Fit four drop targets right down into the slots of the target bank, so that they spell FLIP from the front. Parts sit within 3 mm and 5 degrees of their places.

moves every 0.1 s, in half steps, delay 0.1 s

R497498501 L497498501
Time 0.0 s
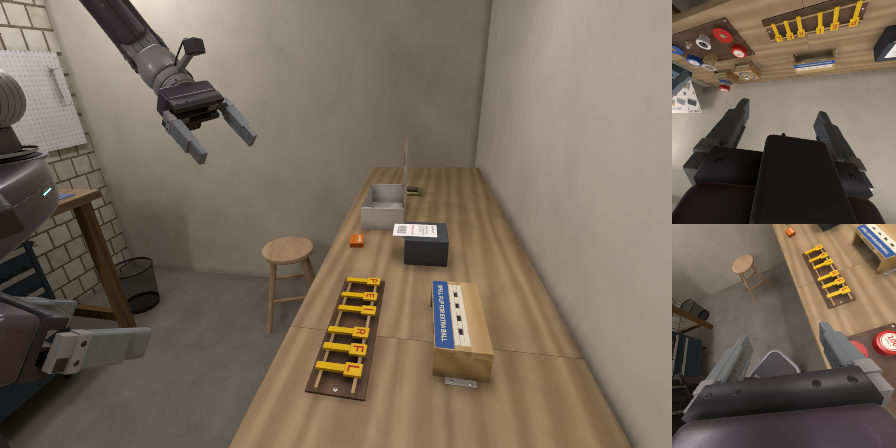C523 R436557318519562576593512466094e428453271 L452528393562568461561491579094e378432405

B502501496
B508502486
B516504472
B523506459
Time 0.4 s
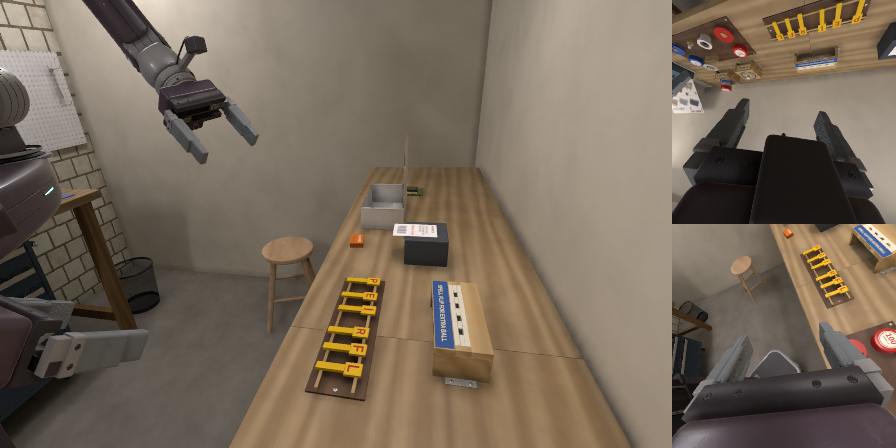C523 R436557317521562576593512464094e427453270 L454528391561568459563490577094e380432405

B530508447
B536509437
B540510429
B542510425
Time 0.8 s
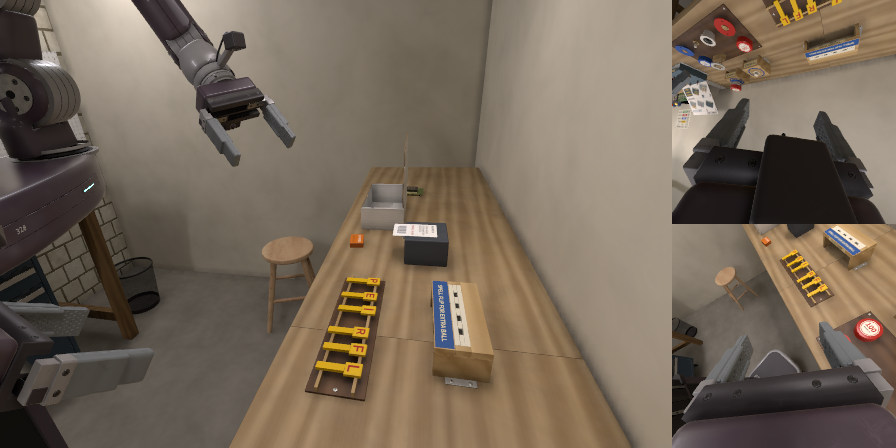C523 R443557311533562571585512449094e426453267 L472528382553568450575491566094e399432407

B543510424
B543510425
B540509429
B536509435
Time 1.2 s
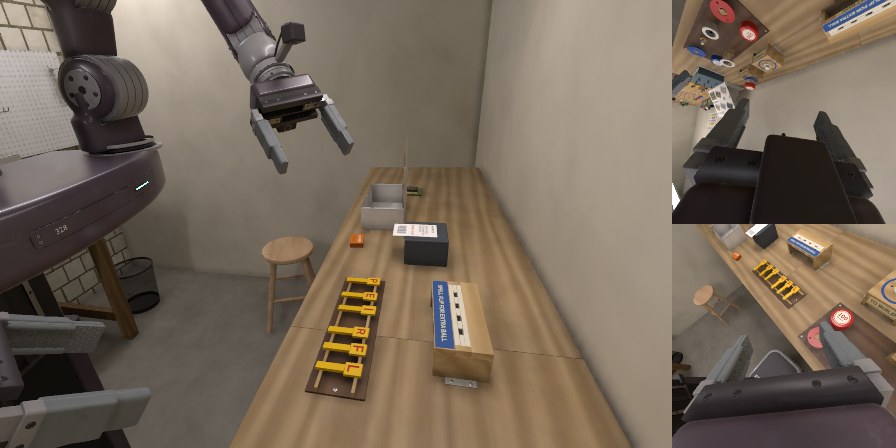C523 R449557302548562562572512432094e422453263 L493528364541568439587491548094e427432405

B531508445
B524506456
R495498502 B517504469
B509503483
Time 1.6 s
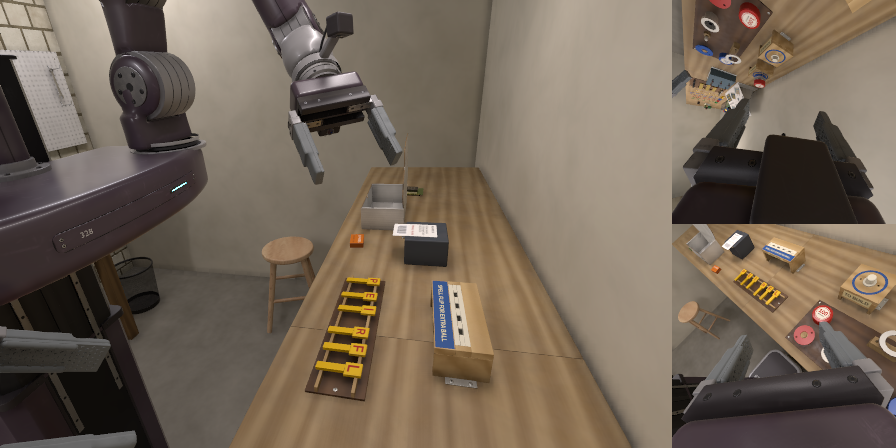C523 R452557295557562554561512422094e418453260 L505528350531568434594491534094e447432400

hold
hold
hold
hold
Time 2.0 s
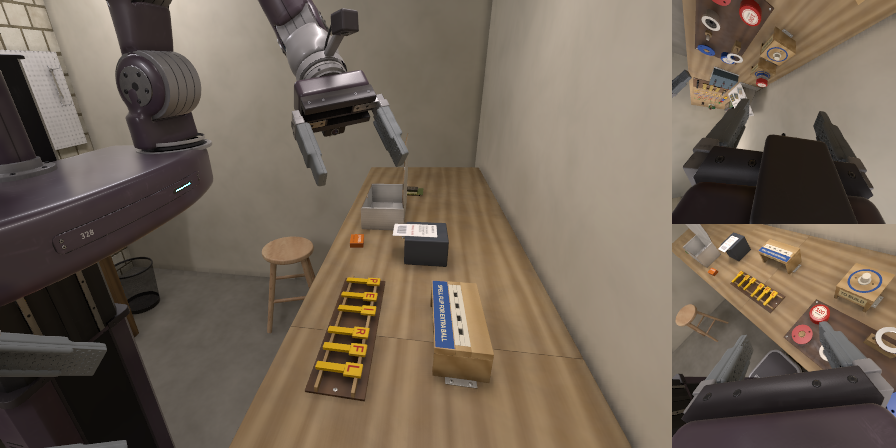C523 R451557294558562553559512420094e418453259 L505528348530568433594491532094e450432399

hold
L501518507505514498497
L499538515510530494492
L498558521514544489500
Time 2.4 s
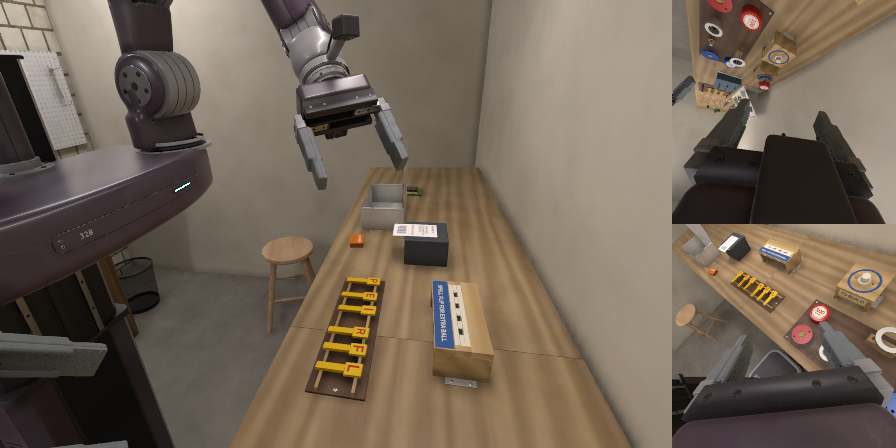C523 R451557294558562553559512420094e418453259 L505531349526570433596489525086e452433398

L494572524517554489495
L494580524519558489500
L495580522519560489496
L494582521519562489500
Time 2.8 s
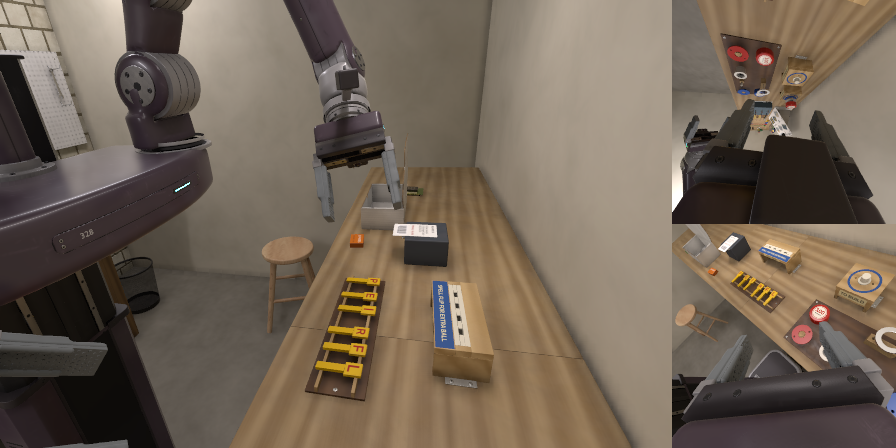C523 R451557294558562553559512420094e418453259 L505544352508575435598481491081e466441398

L494580521519562489495
L494580521519562489500
L494580521518562491495
L494582521517562493500
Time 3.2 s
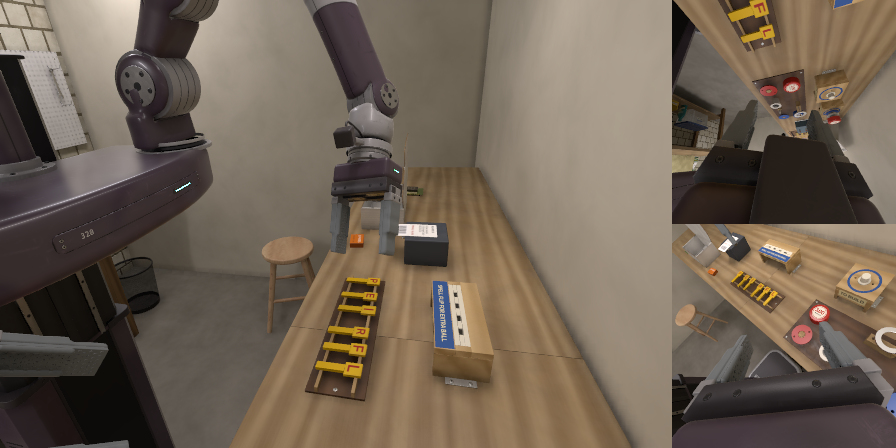C523 R452557294558562553559512420094e418453259 L504563357483584449578479440067e479453395

L495580522515562492495
L496582521515562492500
L496580521516562495495
L494580520516562495500
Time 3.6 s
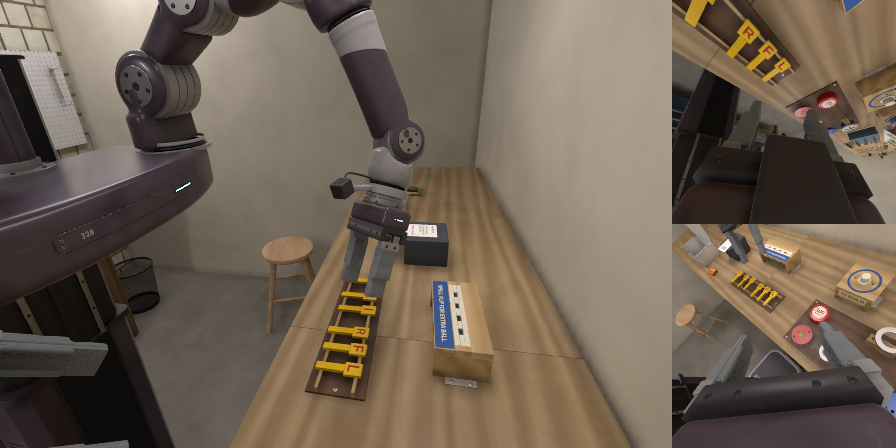C523 R452557294558562553559512420094e418453259 L504581361468590470541485410057e488467389

L497578519516562495495
L497576519515560497500
L499570515514556498500
L498556513512544499500
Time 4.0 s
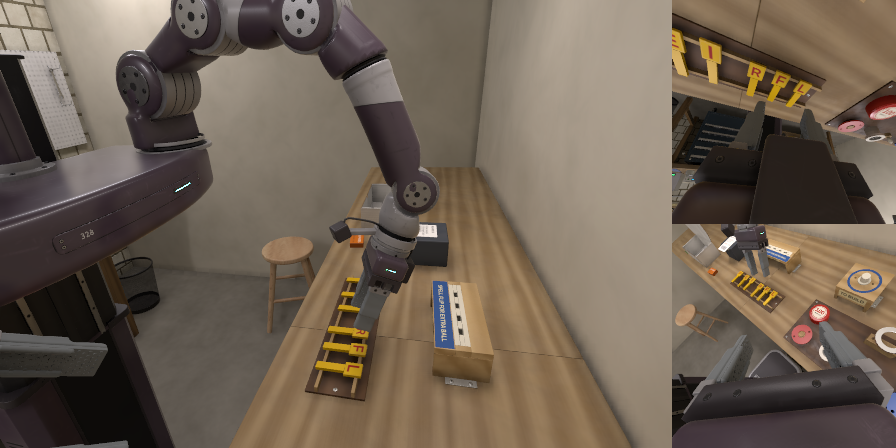C523 R452557294558562553559512420094e418453259 L503596365462592493503494400052e493483381

L498538508508530497500
L499518506504514497500
L498504504501504498497
L499500502500500500497
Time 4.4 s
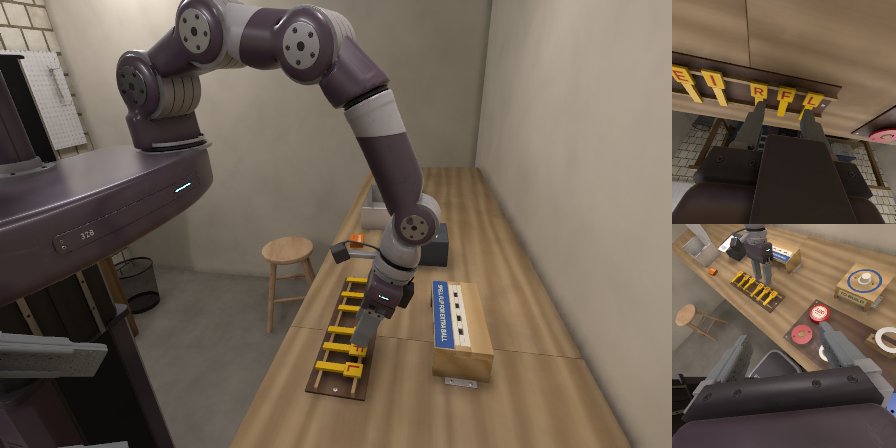C523 R452557294558562553559512420094e418453259 L504605366463592508479500402052e493492376

hold
L499498502
hold
hold
hold
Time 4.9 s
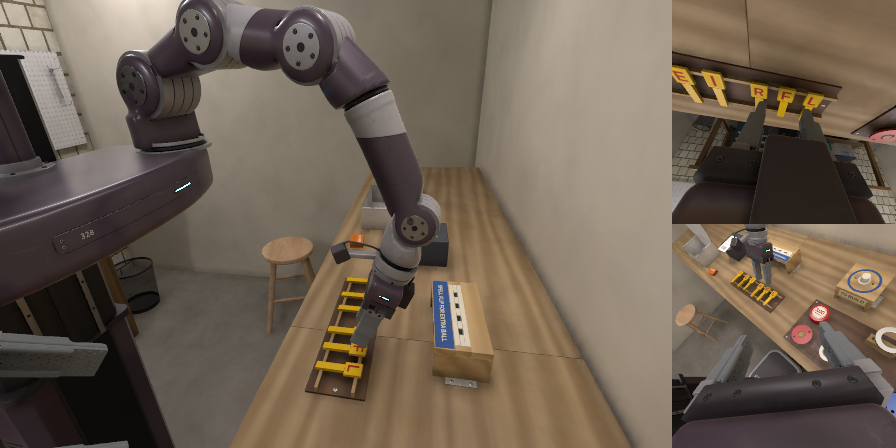C523 R452557294558562553559512420094e418453259 L504605366463592508479500402049e493492376

hold
hold
L496498503
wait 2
L498498504
hold
L499502502501500498485
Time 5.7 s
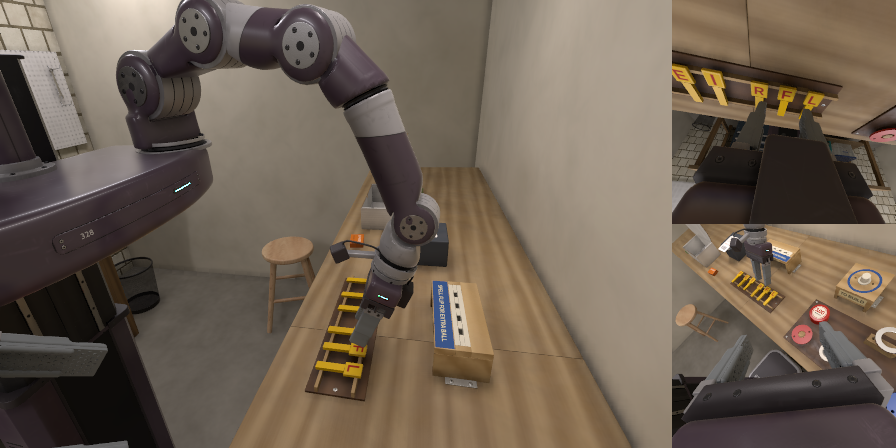C523 R452557294558562553559512420094e418453259 L503605366463592508479500402049e493492376

L497520501499502497500
L498540499498504499500
L498544499
L499534502500502500500
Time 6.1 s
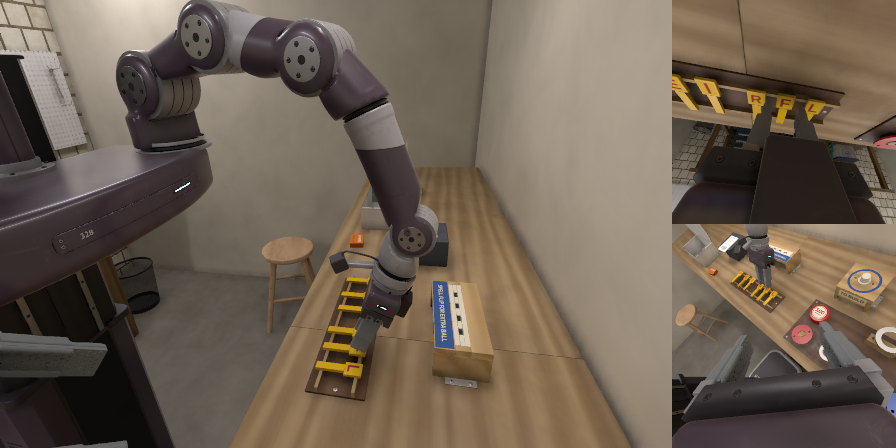C523 R451557294558562553559512420094e418453259 L503610366463593508477500403034e493496376

L499524502
L499514502
L499506502
hold
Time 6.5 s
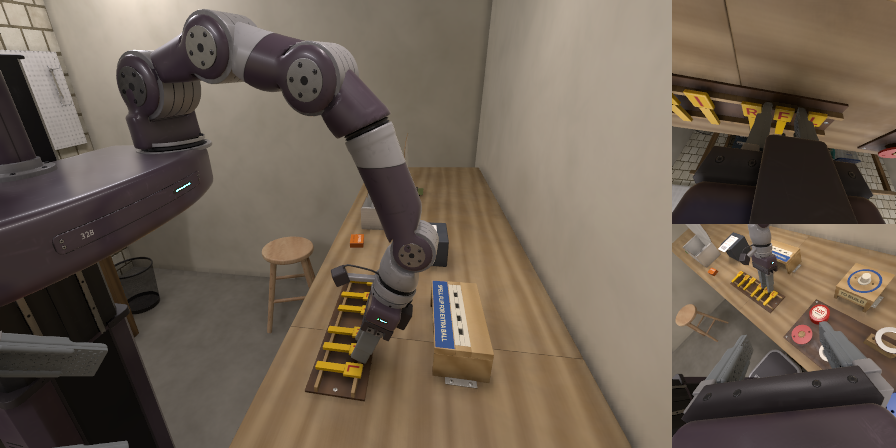C523 R452557294558562553559512420094e418453259 L503615366463593509476500403034e493502375

hold
L499498502500500500466
hold
hold
hold
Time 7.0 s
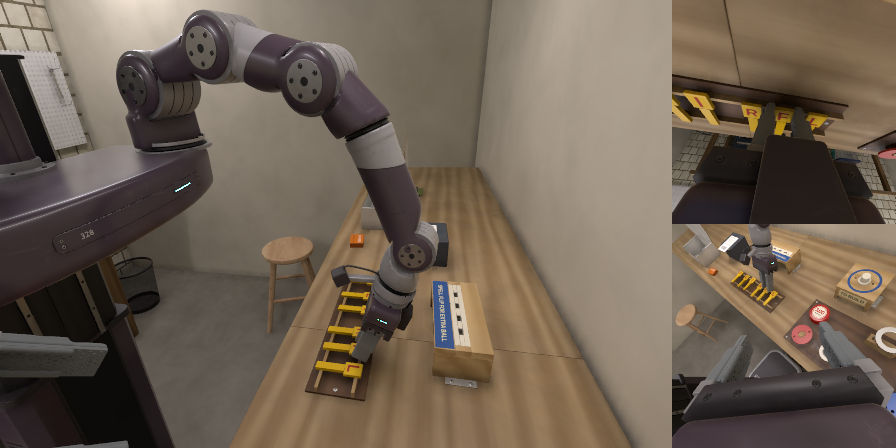C523 R452557294558562553559512420094e418453259 L503615366463593509477500403026e493502375

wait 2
L500480504499500493500
L508460506497500483500
L519446512496500469500
L528440519492500458500
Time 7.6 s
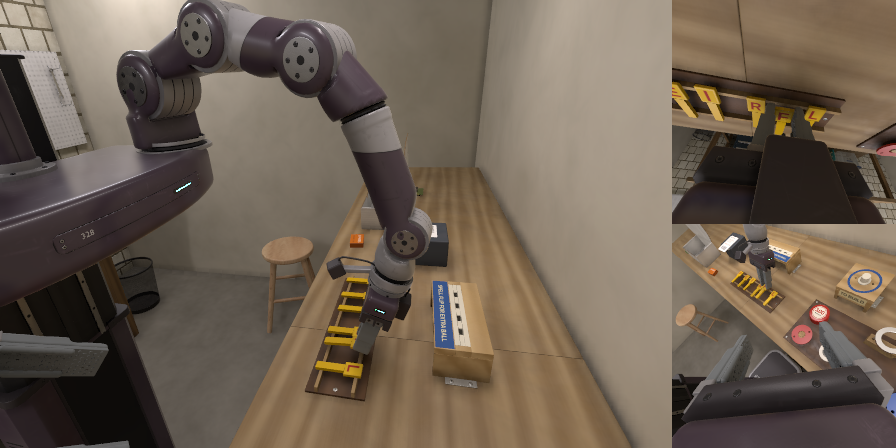C523 R452558294558562553559512421094e418453259 L505610366472596508477501403026e493496375

L537434519487500451500
L541434516482500448500
L546436510478502446500
L552438509479502444500
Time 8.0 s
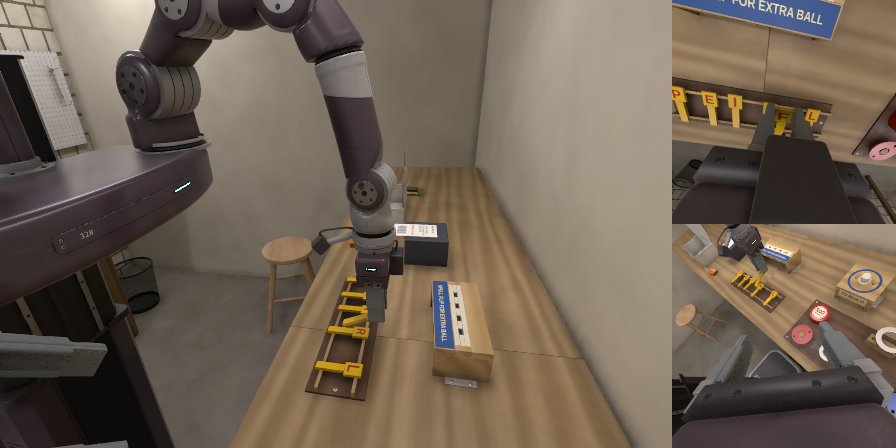C523 R451557294558562553559512421094e418453259 L513597370508600497477499403026e487476380

L561440513481500441500
L570444525483500437500
L580448545487498433500e503504538
L590452562491494430500e518526543
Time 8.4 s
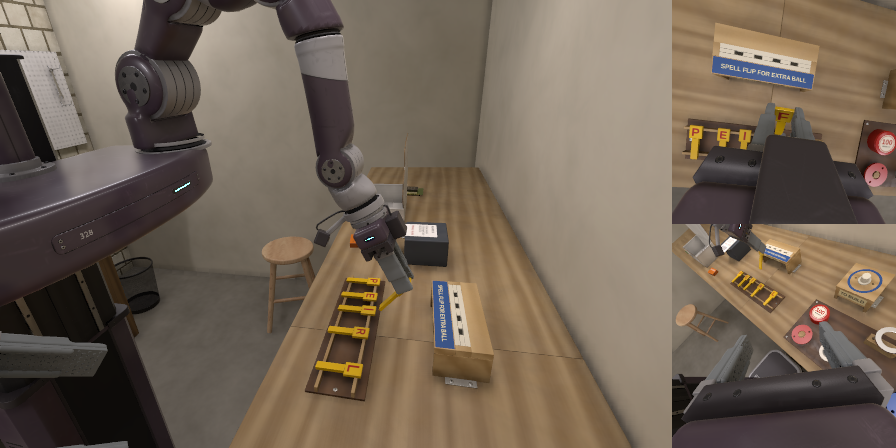C523 R452557294558562553559512421094e418453259 L524586372543589485475496403026e483468387

L594460571491492430500
L595472569490494432500
L581490553489498443500
L560510533490502454500
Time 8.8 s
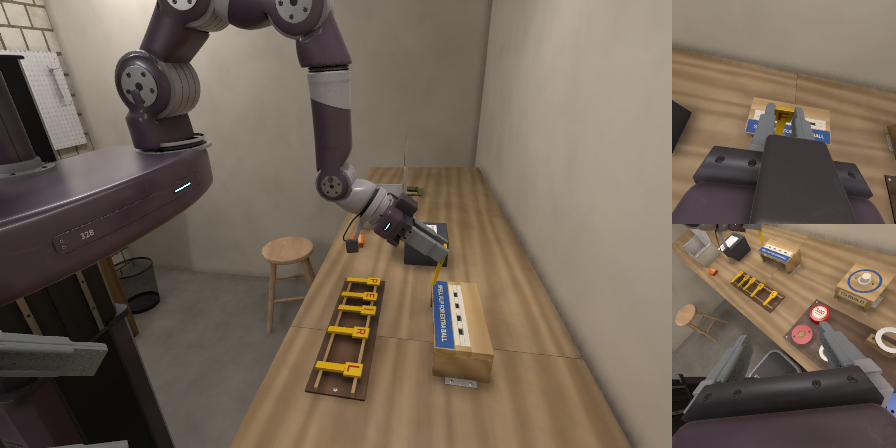C523 R452557294558562553559512420094e418453260 L546578386583552481478500403026e487477397

L532524516493502474500
L511530505
L502520501
hold
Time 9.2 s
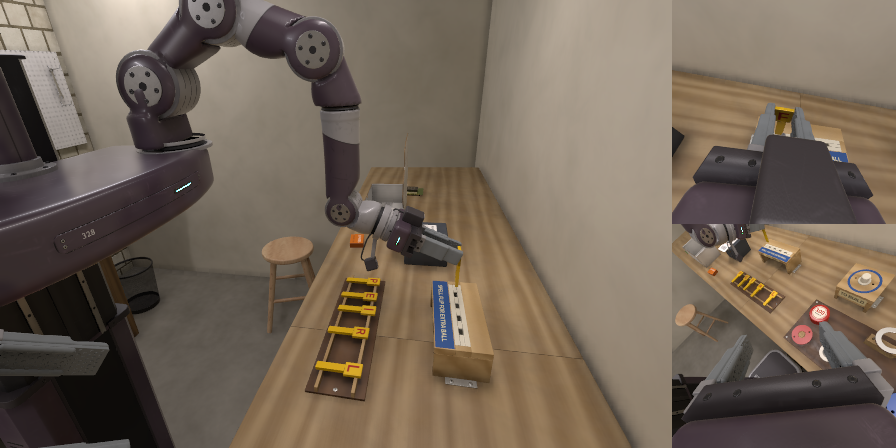C523 R452557294558562553559512420094e418453259 L552582389590538478477500403026e491492403

hold
hold
L499514502501500498500
L497528501504500497500
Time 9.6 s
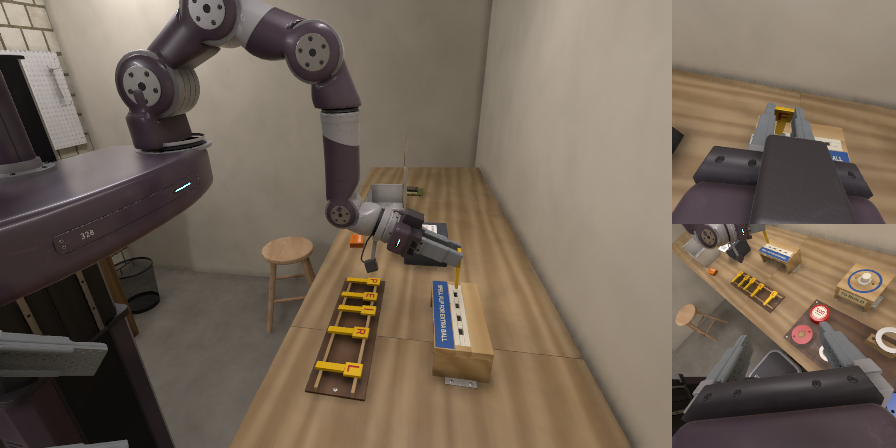C523 R452557294558562553559512420094e418453259 L552583389590538478477500403026e491493403

L497528501
L497520501
L497520501
L497526501
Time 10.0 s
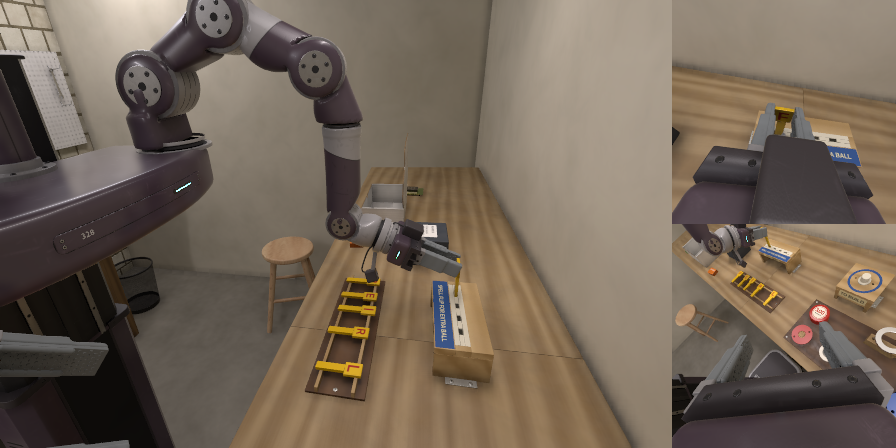C523 R452557294558562553559512420094e418453259 L552589389590537479477502403026e492498402

L497530501
L496530503
L498528504
L498526504
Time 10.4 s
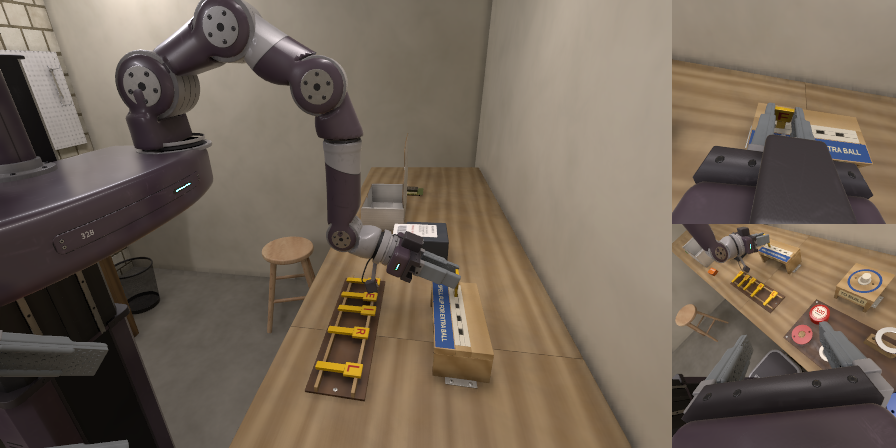C523 R452557294558562553559512420094e418453259 L552595389590537479477502403026e492505402

L497514501
hold
hold
hold
L496498503500500500510
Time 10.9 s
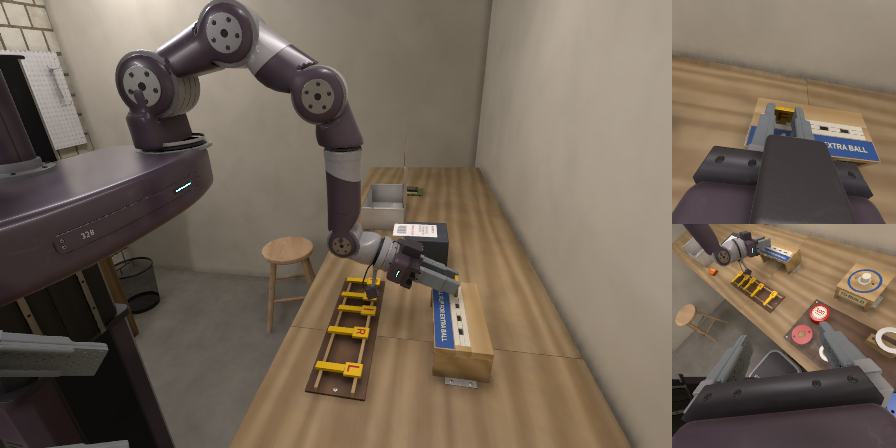C523 R452557294558562553559512420094e418453259 L552598389590537479477502403026e492508402

L496498503500500500508
hold
hold
L495496502
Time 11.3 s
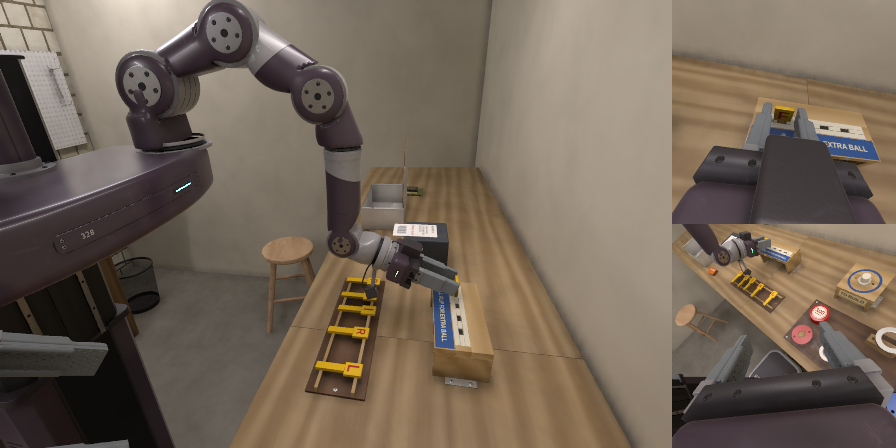C523 R452557294558562553559512420094e418453259 L552598389590537479477502403034e492508402

L485488503
L474484507503498511500
L468488510509494531500
L461494509514492548500
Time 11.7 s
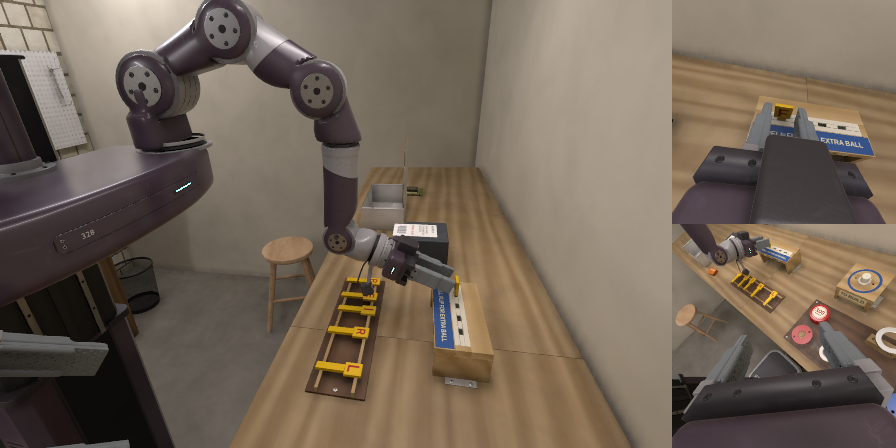C523 R452557294558562553559512420094e418453259 L549596390589540480477502403034e492505402

L455494509516492556500
L449496508516494560500
L445498506516500562500
L443500507513502563500
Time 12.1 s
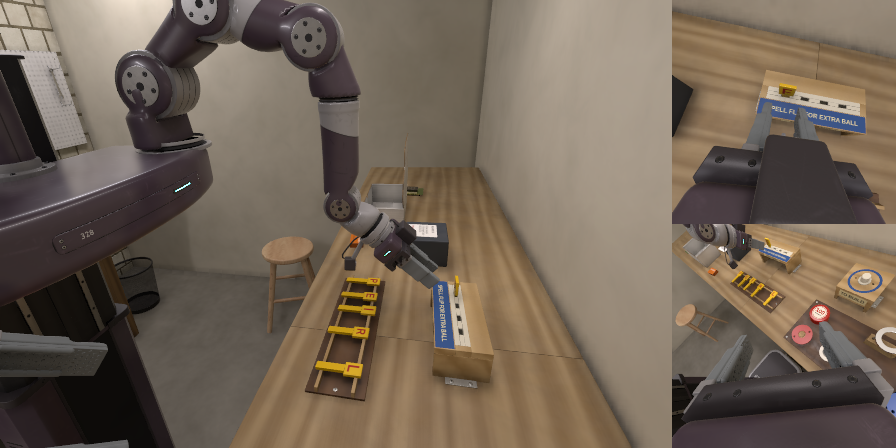C523 R452557294558562553559512420094e418453259 L542595391573568489481505402034e491486399

L441500506508502563500
L440502503508500563500
L440504503508500563500
L441508501508500563500
